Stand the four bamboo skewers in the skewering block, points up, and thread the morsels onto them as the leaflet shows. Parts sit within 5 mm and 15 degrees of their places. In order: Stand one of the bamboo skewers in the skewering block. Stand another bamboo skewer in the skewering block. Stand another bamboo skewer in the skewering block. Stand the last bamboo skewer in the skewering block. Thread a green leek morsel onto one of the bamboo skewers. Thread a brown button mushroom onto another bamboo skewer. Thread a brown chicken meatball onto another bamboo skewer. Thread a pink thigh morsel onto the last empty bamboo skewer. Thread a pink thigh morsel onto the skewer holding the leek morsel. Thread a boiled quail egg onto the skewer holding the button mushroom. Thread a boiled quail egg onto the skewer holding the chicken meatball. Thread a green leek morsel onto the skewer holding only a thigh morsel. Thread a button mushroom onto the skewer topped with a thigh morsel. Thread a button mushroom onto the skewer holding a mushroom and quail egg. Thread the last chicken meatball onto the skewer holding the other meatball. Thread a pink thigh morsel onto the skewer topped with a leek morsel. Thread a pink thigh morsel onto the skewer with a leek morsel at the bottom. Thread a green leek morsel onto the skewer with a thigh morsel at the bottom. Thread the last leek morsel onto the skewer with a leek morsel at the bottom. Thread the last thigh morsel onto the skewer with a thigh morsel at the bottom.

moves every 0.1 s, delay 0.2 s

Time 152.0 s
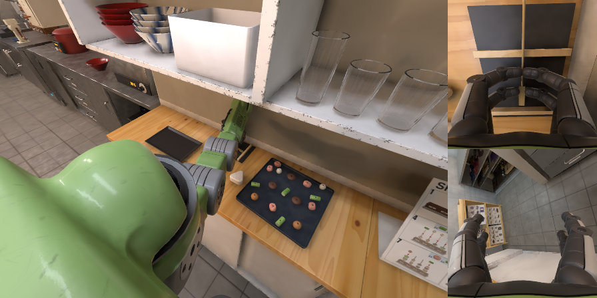C544 R636642143508566425450568554126t518426647i518574647m482574647r482426647e560628196 L513665424491599507563500578000t518507631i518493631m482489630r482512630e497599346 E548544

Lt500496498i500508496r500492497
Lt500495497m500508496r500491496
Li500509495m500509495r500490495
L500494498t500494496i500510494r500489494
L501482497501501501500i500511493m500510494
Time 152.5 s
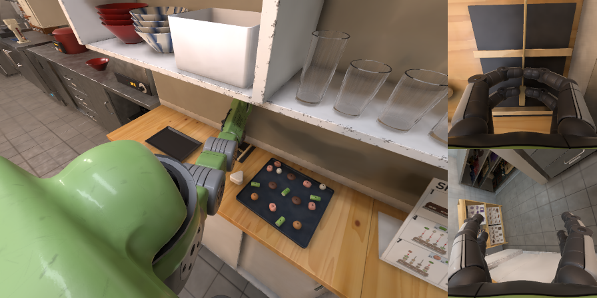C544 R636642143508566425450568554126t518426647i518574647m482574647r482426647e560628196 L513665424491599507563500578000t518507630i518494631m482489631r482512631e497599345 E548544

L506476494502502501500t500493496m500511494r500488494
L511478486504504502500t500493495i500512492m500512493r500487492
L518484475507507504500
L523488465510509505500t500492494i500514491m500513492r500485491e512542462
L530490456513510506500e513545453
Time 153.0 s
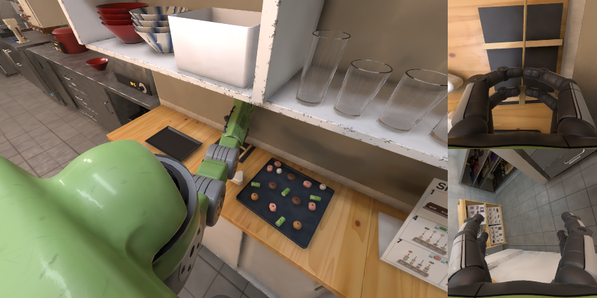C544 R636642142508566425450568554126t518426647i518574647m482574647r482426647e560628196 L516657420489599512566498575000t518507631i518494631m482489631r482512631e498603341 E548544

L537489450517513506500e513543446
L543487447519515507500e512537442
L544487446520515507500e509532443
L544488447520515506500e505527445
L544489447521516506500e499524449
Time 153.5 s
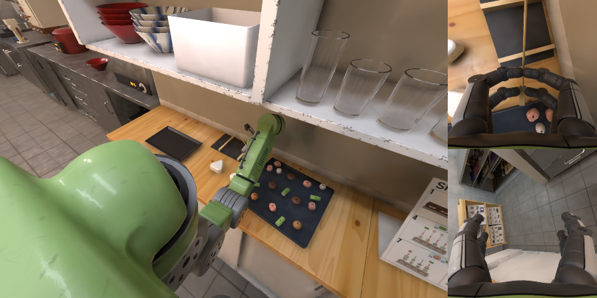C544 R636642143508566425450568554126t518426647i518574647m482574647r482426647e560628196 L534650397486589543582486556000t518507630i518494631m482489631r482512631e503626316 E548544

Re501499500 L543489447521516505500e496522452
L542489446521516505500
L541489446521517505500
L541489446522517504500
L540489446522517504500
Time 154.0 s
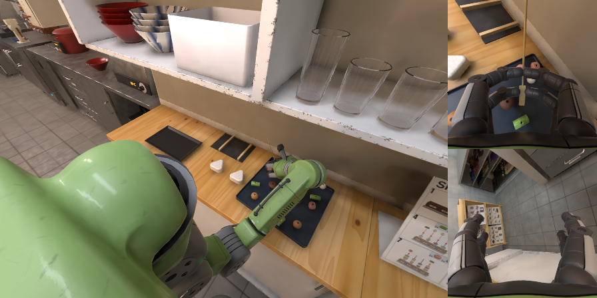C544 R636641143508566425450567554126t518426647i518574647m482574647r482426647e560627196 L557643371495565575595480524000t518507630i518494631m482489631r482512631e502638290 E548544

L540489445522518504500
L540490445523519503500
L539490445523519503500
L537491448522518503500
L534491451521517503500
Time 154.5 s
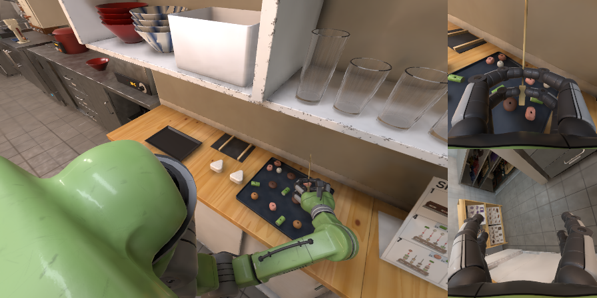C544 R636641143508566425450568554126t518426647i518574647m482574647r482426647e560627197 L579637343519532593598485486000t518507630i518494631m482489631r482512631e496643275 E548544

L529492458518515502500
L523494467514512501500
L516496477510509501500
L509497485507506501500
L504498492
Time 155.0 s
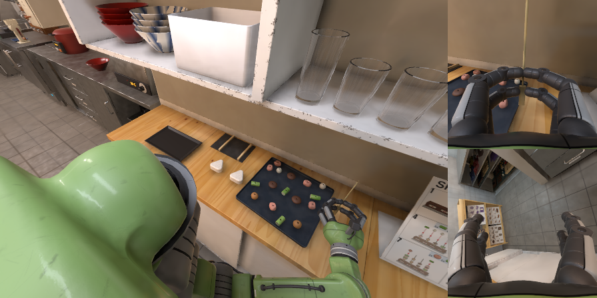C544 R636641143508566425450567554126t518426647i518574647m482574647r482426647e560627197 L594632322541504591591498459000t518507631i518495631m482489631r482512631e493645271 E548544

L501499497501502500500
hold
hold
hold
hold
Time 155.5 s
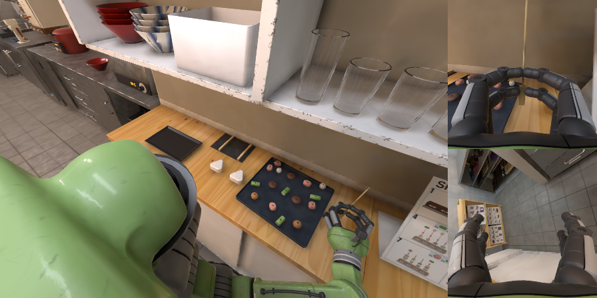C544 R636641143508566425450567554126t518426647i518574647m482574647r482426647e560627197 L597631318545500589589500455000t518507631i518494631m482489631r482512631e493645270 E548544

hold
L498500501
hold
Lt500492495i500513492r500485490
L498499501
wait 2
L499499500 B500495498
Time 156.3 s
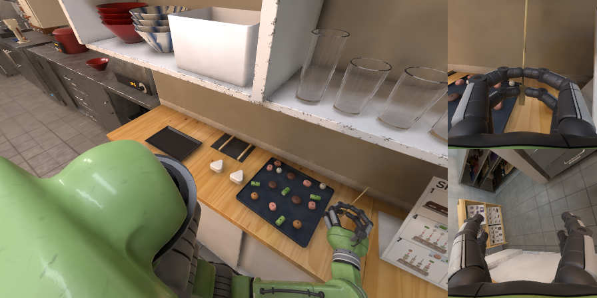C544 R636641143508566425450567554126t518426647i518574647m482574647r482426647e560627197 L596632319545500589589500455000t518507631i518494631m482489631r482512630e492645270 E548544

B501485493
B501474488
B501464483
B501455479
B502448476
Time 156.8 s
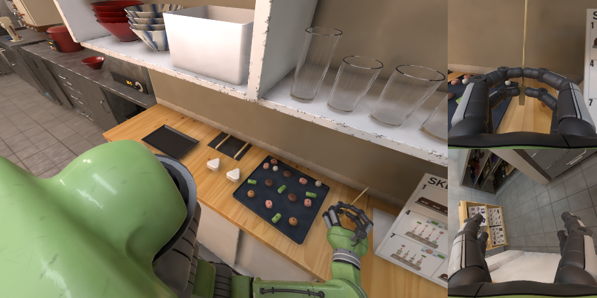C544 R637640142508565425450568554126t518426647i518574647m482574647r482426647e562627195 L597631318545501589589499455000t518507631i518494631m482489631r482512631e494645268 E548544

B502444474
B502442473
B502442472
B502444473
B501448476
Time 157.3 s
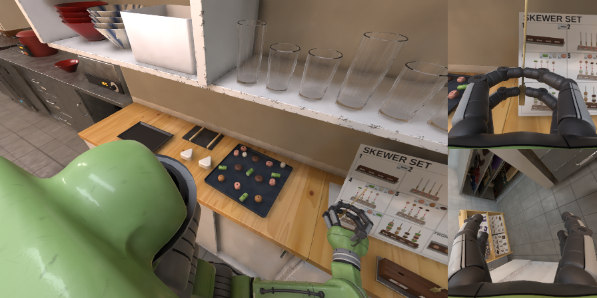C544 R636641143508566425450567554126t518426647i518574647m482574647r482426647e560627197 L596632319545500589589500455000t518507631i518494631m482489631r482512631e492645270 E548544

B501454479
B501463482
B501472486
B501482492
hold
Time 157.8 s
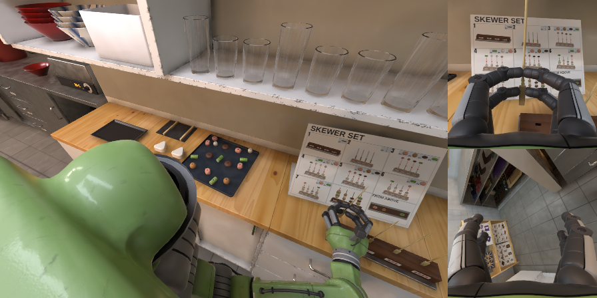C544 R636642144508566425450567554126t518426647i518574647m482574647r482426647e558628198 L596631320545500589589500455000t518507631i518494631m482489631r482512631e491645271 E548544

hold
hold
hold
L500499498501500500500
hold
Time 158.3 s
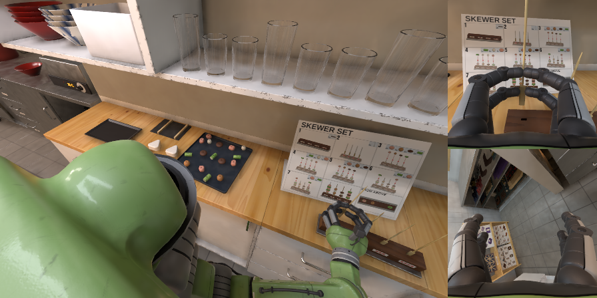C544 R636641143508566425450568554126t518426647i518574647m482574647r482426647e560627196 L596632319545500589589500455000t518507631i518494631m482489631r482512631e492645270 E548544

hold
hold
hold
E497501
E478506
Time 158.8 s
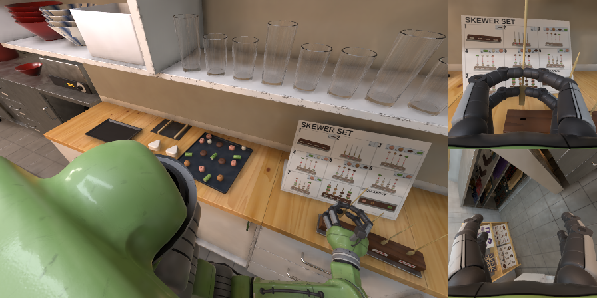C544 R636641143508566425450567554126t518426647i518574647m482574647r482426647e560627197 L596631319545500589589500455000t518507631i518494631m482489631r482512631e492645270 E548544

E449515
E418524
E403529
E409527
E436519
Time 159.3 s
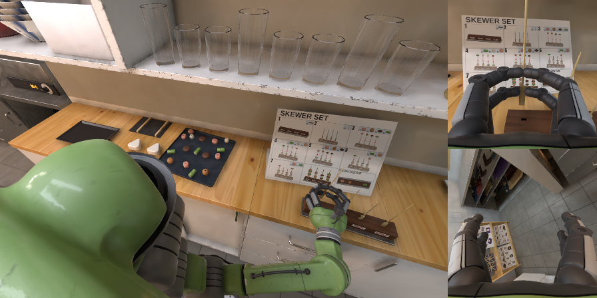C547 R648640167520566427442567545126t518426647i518574647m482574647r482426647e564626208 L580630334530500596596500470000t518507631i518494631m482489631r482512631e485644269 E539547

hold
hold
hold
hold
hold
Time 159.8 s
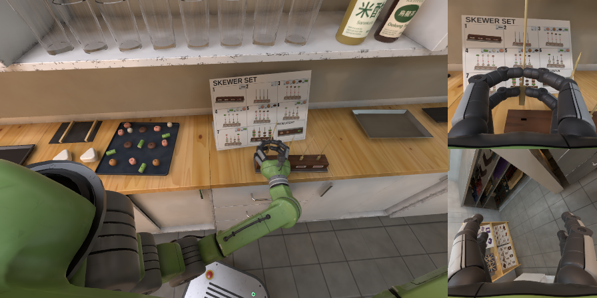C552 R660638219542566438430567524126t518426647i518574647m482574647r482426647e567624231 L541628355497500600600500503000t518507631i518494631m482489631r482512631e473642264 E520552

hold
L501502498
L503506498
L502510498
L500512499
L499510499
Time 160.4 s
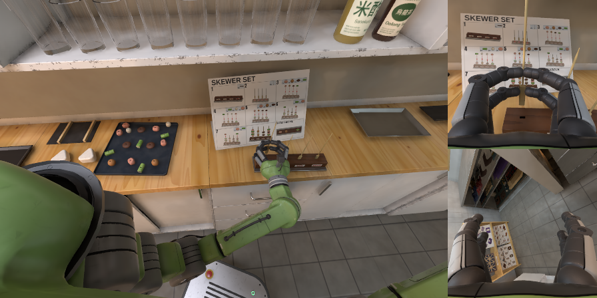C552 R660638220542566438430567524126t518426647i518574647m482574647r482426647e567624231 L542630355497500600600500503000t518507631i518494631m482489631r482512631e473642264 E519552

L498507499
hold
hold
L499499500
hold
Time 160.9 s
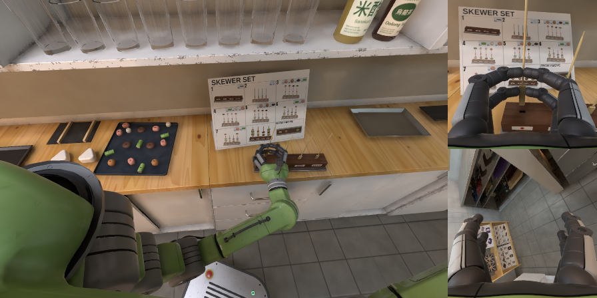C552 R660638220542566438430567524126t518426647i518574647m482574647r482426647e567624231 L542634355497500600600500503000t518507631i518494631m482489631r482512631e473642263 E519552

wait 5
L499501499499501498500
L498502498496501494500
L497503497495501492500
L497505498497500492500
L496505499499500493500
L496504499500500495500i500512493r500484489
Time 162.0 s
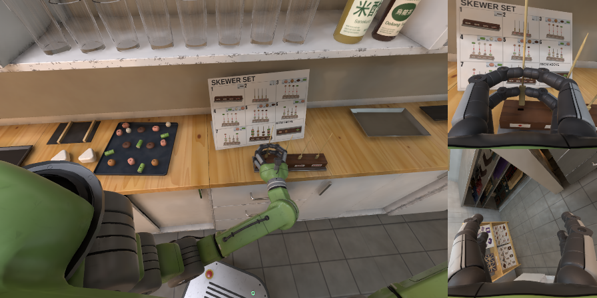C552 R660638220542566438430567524126t518426647i518574647m482574647r482426647e567624231 L542635355498504600600494502000t518507631i518494631m482489631r482512631e472642263 E519552

L497503499
L499503500
L499502500
L499501500
L498500499
